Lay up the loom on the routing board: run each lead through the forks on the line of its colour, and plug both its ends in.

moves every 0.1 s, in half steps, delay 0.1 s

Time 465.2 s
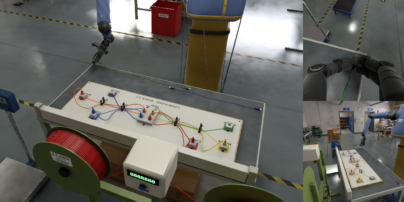C540 R398774704448584516523496597001t500486659i515503656m485517661e426606748

R560362439457522502500t500512493i500497499m500484492e530416582
R565366433454522501500t500513492i500496498m500483491e533428580
R573382427454520498500t500515490i500496497m500481489
R585402419456518494500i500496497
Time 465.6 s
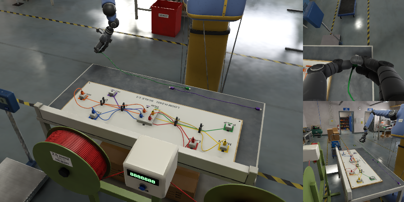C540 R410745691447585498538526589000t500486659i515501656m485517662e432588765

R598430410459514491500t500516490i500495498m500479489
R610458403462512485500i500496498m500479488
R619480399467510482500e486536481
R625494397470508480500e479554464
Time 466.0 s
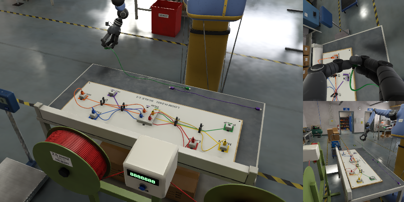C540 R431730672452585478550547572000t500487659i515499656m485517662e434585769

R629502394472508478500
R628504394472508478500t500515491i500497498m500479489
R630504396474508477500t500517489i500496497m500478487
R629502399475508476500
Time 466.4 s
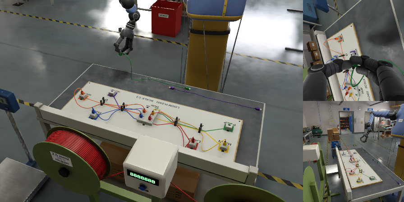C540 R458730649463585463563553558000t500487659i515499656m485517662e428599756

R629502399478506474500t500517489i500495497m500477487
R628502397480506472500
R628500397480506472500
R629500399483504473500
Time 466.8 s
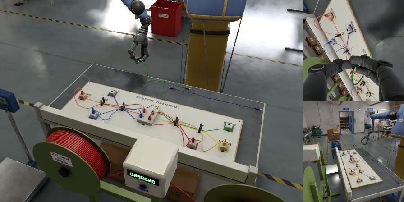C540 R482731628475584452574549547000t500487660i515499656m485517662e424617734

R629502399484504472500e508568398
R626502398484504472500t500515491i500496498m500478488e515562398
R628500397486506473500t500516490i500496497m500477487
R629502399488508474500m500476486
